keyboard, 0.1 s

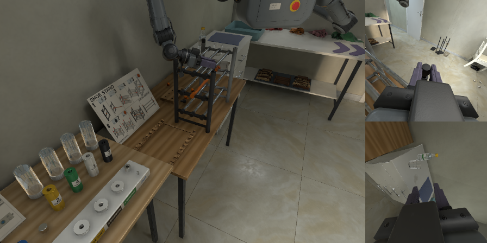R 575 394 1712, -66 50 56, -40 -87 30, 40. L 144 432 992, 96 28 4, 5 0 -100, 23. Base. Camera 862, 0 62 78, 100 0 0

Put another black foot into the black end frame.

L> f2 x23
